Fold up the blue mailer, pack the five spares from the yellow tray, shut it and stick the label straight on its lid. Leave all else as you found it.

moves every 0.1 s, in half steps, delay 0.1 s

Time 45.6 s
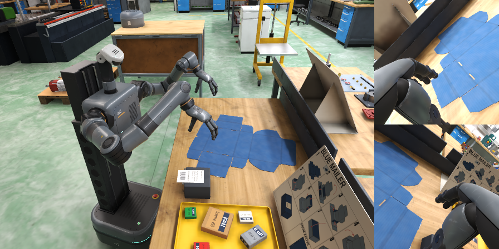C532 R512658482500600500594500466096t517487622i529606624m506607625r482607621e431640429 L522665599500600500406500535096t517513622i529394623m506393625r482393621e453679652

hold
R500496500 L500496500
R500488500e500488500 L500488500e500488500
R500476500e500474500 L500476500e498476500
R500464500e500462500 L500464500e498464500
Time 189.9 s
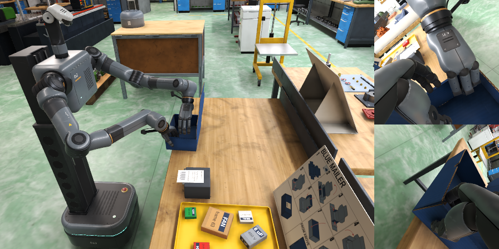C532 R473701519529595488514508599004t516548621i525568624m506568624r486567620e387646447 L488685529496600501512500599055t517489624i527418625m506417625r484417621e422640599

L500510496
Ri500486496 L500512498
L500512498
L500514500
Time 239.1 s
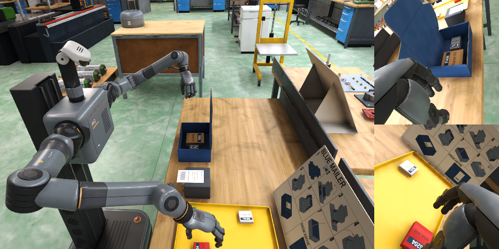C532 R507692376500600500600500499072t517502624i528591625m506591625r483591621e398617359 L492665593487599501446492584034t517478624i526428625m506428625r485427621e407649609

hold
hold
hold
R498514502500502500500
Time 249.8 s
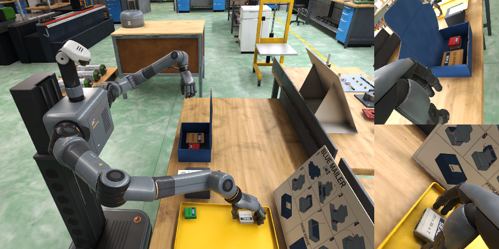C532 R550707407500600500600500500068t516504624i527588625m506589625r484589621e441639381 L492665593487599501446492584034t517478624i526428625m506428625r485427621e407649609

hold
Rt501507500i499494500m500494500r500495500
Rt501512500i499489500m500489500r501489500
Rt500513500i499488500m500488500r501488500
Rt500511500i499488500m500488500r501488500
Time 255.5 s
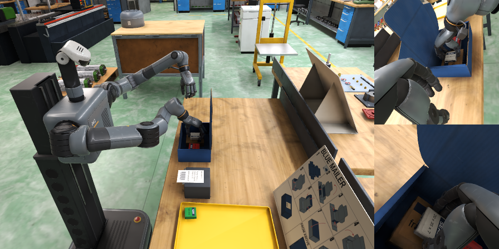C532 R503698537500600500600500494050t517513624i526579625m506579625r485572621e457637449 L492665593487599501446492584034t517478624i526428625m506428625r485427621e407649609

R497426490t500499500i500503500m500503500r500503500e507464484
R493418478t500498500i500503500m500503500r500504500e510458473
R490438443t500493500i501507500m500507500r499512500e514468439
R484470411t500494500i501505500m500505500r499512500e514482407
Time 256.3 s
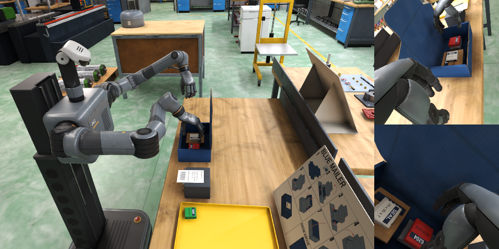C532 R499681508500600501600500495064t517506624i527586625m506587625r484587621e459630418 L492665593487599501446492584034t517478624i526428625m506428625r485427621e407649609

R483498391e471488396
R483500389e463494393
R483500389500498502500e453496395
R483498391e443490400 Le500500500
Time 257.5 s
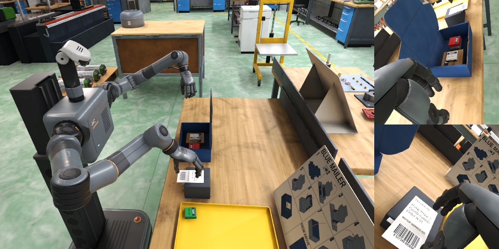C532 R494680438500600500600500501064t517506624i527586625m506587625r484587621e415620363 L492665593487599501446492584034t517478624i526428625m506428625r485427621e407649609

R509498390498496500500
R507506394
R507532418500498500500
R503562448
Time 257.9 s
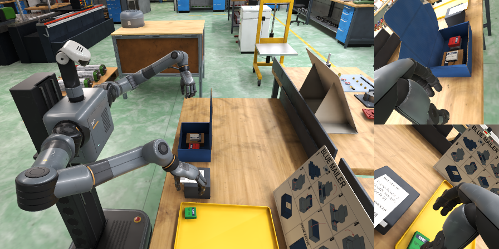C532 R496682417500600500600500504064t517506624i527586625m506587625r484587621e401616360 L492665593487599501446492584034t517478624i526428625m506428625r485427621e407649609

R502566476
R500552494
R500528502
hold
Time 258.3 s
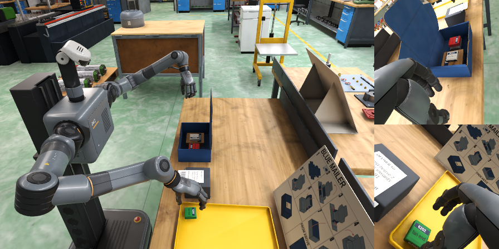C532 R497693414500600500600500504064t517506624i527586625m506587625r484587621e402619359 L492665593487599501446492584034t517478624i526428625m506428625r485427621e407649609

R500500500
hold
R502502500t500502500i500499500r500499500
R508512499t500501500m500499500
R514524497
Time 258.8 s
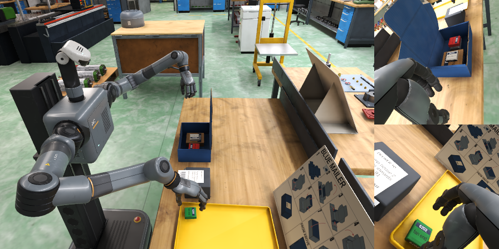C532 R497693414500600500600500504063t517507624i527586625m506587625r484586621e403620359 L492665593487599501446492584034t517478624i526428625m506428625r485427621e407649609

R512532499
R508532499
R502530500
R500526500
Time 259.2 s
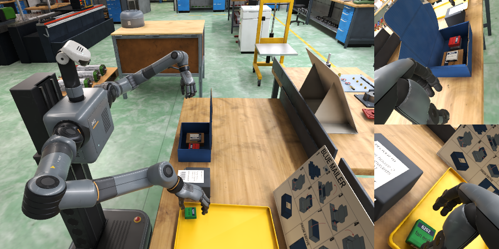C532 R499700413500600500600500504062t517507624i527586625m506586625r484586621e406624359 L492665593487599501446492584034t517478624i526428625m506428625r485427621e407649609

R498516500
hold
R500500500
hold
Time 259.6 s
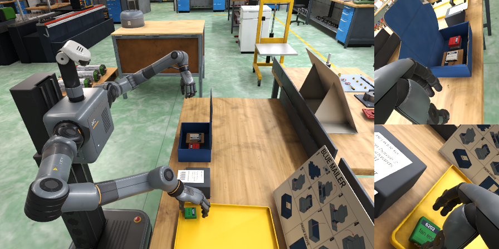C532 R499703413500600500600500504062t517507624i527586625m506586625r484586621e406625359 L492665593487599501446492584034t517478624i526428625m506428625r485427621e407649609

hold
R500502500
hold
R500504500
hold
R506504500
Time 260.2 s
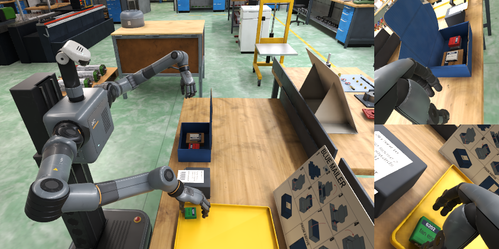C532 R499703413500600500600500504062t517507624i527586625m506586625r484586621e406625360 L492665593487599501446492584034t517478624i526428625m506428625r485427621e407649609

R514504501
R518504501
R518502499
R516502499
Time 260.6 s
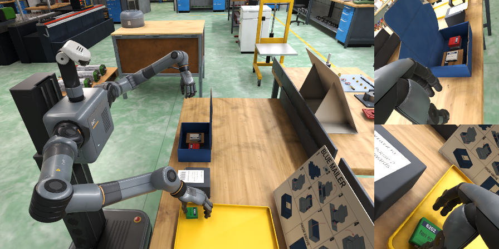C532 R502704414500600500600500504063t517506624i527586625m506586625r484586621e409627360 L492665593487599501446492584034t517478624i526428625m506428625r485427621e407649609

R516502501t500502500
R510502501
hold
hold
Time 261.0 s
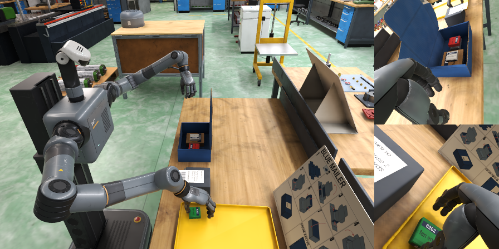C532 R505704414500600500600500504063t517506624i527586625m506586625r484586621e410627361 L492665593487599501446492584034t517478624i526428625m506428625r485427621e407649609

R492498499t500503500
R484494499
R484500499
R488510499t500499500
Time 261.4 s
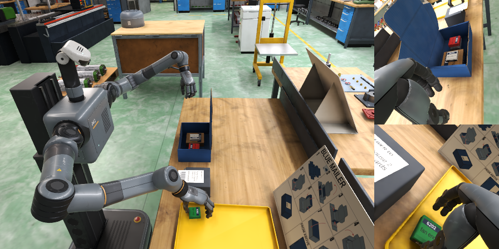C532 R502704414500600500600500504060t517509624i527586625m506586625r484586621e408627360 L492665593487599501446492584034t517478624i526428625m506428625r485427621e407649609

R494520500
R498522500
R500514500
hold
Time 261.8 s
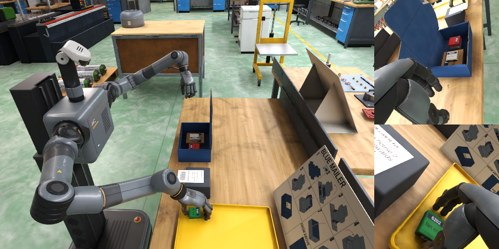C532 R502707414500600500600500504061t517508624i527586625m506586625r484586621e408628360 L492665593487599501446492584034t517478624i526428625m506428625r485427621e407649609

hold
Rt500503500i500497500m500497500r500498500
Rt500509500i499492500m500492500r501492500
Rt500512500i499488500m500488500r501488500
Rt500512500i499488500m500488500r501488500
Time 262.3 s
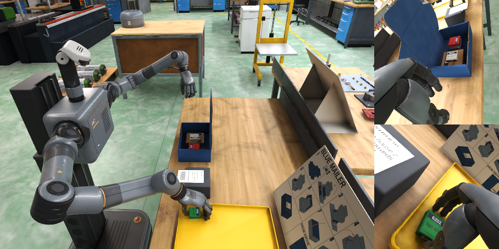C532 R501707414500600500600500504052t517512624i527580625m506581625r484581621e408628360 L492665593487599501446492584034t517478624i526428625m506428625r485427621e407649609

Rt500510500i499490500m500490500r501490500
Rt500501500i500499500m500500499r500495500
Rt501508499i500497499m500499499
Rt501515497i500494498m500498498
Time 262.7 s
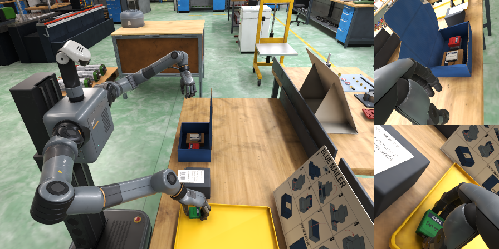C532 R501707414500600500600500504042t517516624i526575625m506575625r485570621e408628360 L492665593487599501446492584034t517478624i526428625m506428625r485427621e407649609

Rt501516497i499492498m500496499
Rt501517497i499490498m500493499r500499500
R500498500r500498500
R500480500
R500456500
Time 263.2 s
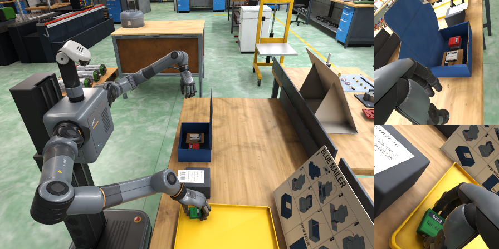C532 R501707414500600500600500504041t516517623i526575625m506575625r486568621e408628360 L492665593487599501446492584034t517478624i526428625m506428625r485427621e407649609

R500428500
R500408502
R499400510
R497406522
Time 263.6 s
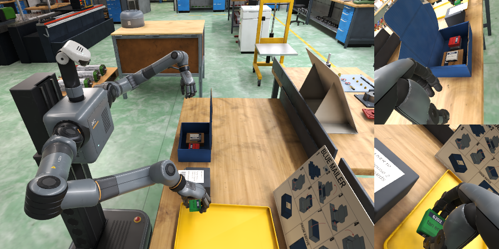C532 R501691414501600500600499504041t516517623i526574625m506575625r486568621e405620360 L492665593487599501446492584034t517478624i526428625m506428625r485427621e407649609

R490434553500502502500
R486464585500504502500e543500513
R483488605500504500500e561512518
R483500609500504500500e571518525
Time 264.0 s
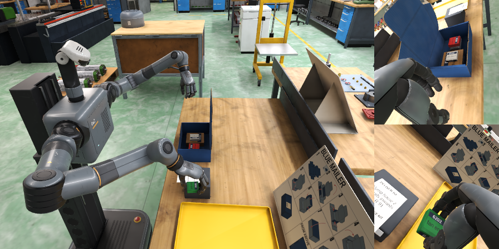C532 R499679427500600500600500502041t516517623i526574625m506575625r486568621e412619362 L492665593487599501446492584034t517478624i526428625m506428625r485427621e407649609

R481504611t503516497m500493498
R483504609500502500500
R485504611500504500500
R487504611
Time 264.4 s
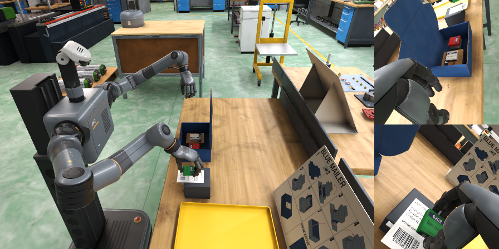C532 R495679450500600500600500500041t517517623i526575625m506575625r486568621e429625371 L492665593487599501446492584034t517478624i526428625m506428625r485427621e407649609

R493504612500502500500e585522572
R500502612e581512582
R509502611500502500500e576512591
R513500611e568512597
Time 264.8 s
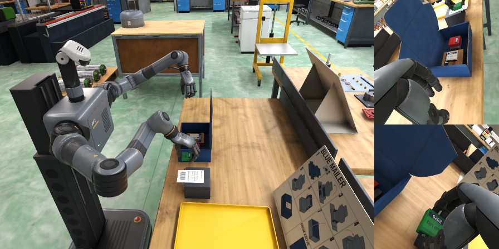C532 R494681474500600499600500498041t517517623i526575625m506575625r486568621e447629388 L492665593487599501446492584034t517478624i526428625m506428625r485427621e407649609

R517498611502502498500e557508600
R517502609e545504601
R517500609
R517500607500502500500
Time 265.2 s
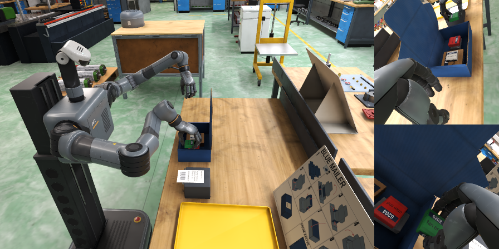C532 R497681498500600500600500497041t517517623i526575625m506575625r486568621e457630411 L492665593487599501446492584034t517478624i526428625m506428625r485427621e407649609

R517498609
R517498609e511498611
R517500607502500498500e503496610
R517506603e493502608
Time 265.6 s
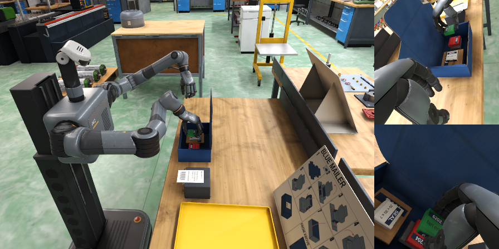C532 R501681521499600499600501495041t517517623i526575625m506575625r486568621e460630435 L492665593487599501446492584034t517478624i526428625m506428625r485427621e407649609

R515532579e488514583
R511556551502502498500
R507564522
R504556504t501516497
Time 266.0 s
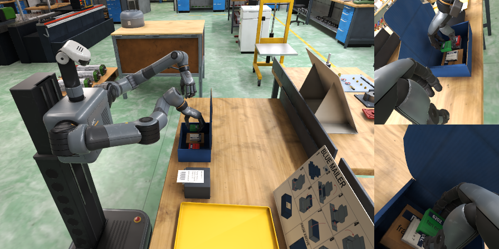C532 R503689537500600499600500494041t517517623i526575625m506575625r486568621e457635449 L492665593487599501446492584034t517478624i526428625m506428625r485427621e407649609

R500544496
R500532498
R500516500
hold
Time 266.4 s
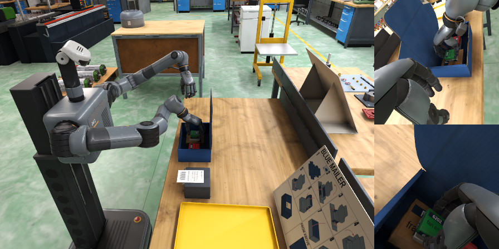C532 R503697537500600500600500494041t517517623i526574625m506575625r486568621e457638449 L492665593487599501446492584034t517478624i526428625m506428625r485427621e407649609

hold
hold
R500498498t500508499i500495499m500497499
R500492500t500499500i500499500m500499500
R500478500i500501500m500501500r500501500
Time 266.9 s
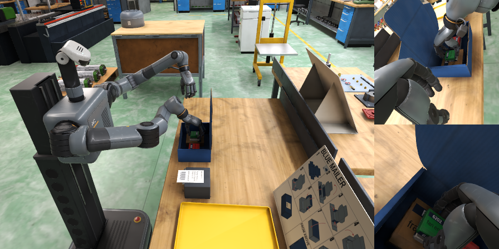C532 R503697537500600500600500494042t516517623i526575625m506575625r486568621e457638449 L492665593487599501446492584034t517478624i526428625m506428625r485427621e407649609

R498460498t500499500i500502500m500502500r500502500e504476496
R495438490t500499500i500503500m500503500r500503500e507464484
R492428475t500498500i500503500m500503500r500504500
R488444441t500494500i501507500m500507500r499511500
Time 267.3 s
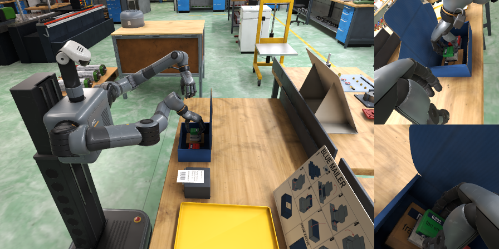C532 R503687536500600500600500494046t516515623i526577625m506578625r485570621e458632445 L492665593487599501446492584034t517478624i526428625m506428625r485427621e407649609

R484472411r499513500
R485490393e509492394
R485496391
R483498391498500502500
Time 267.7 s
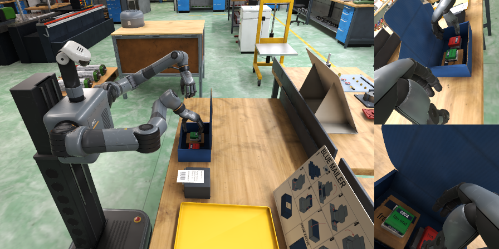C532 R500681517501600501600499494058t516509623i527583625m506584625r484583621e460630424 L492665593487599501446492584034t517478624i526428625m506428625r485427621e407649609

R481500391t501500500
R483500391e475496396
R483500391e465492397
R483498391e457492397
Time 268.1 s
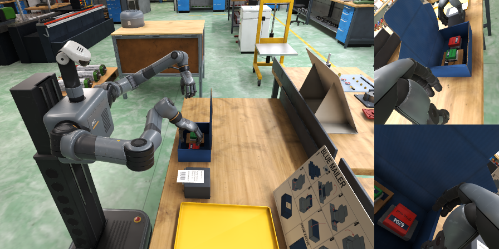C532 R496681494500600500600500494058t517509623i527584625m506584625r484584621e454630401 L492665593487599501446492584034t517478624i526428625m506428625r485427621e407649609

R483498391e447494398
R487494391500500500500e436490402
R491492389502502500500e426482409
R497488392506504498500
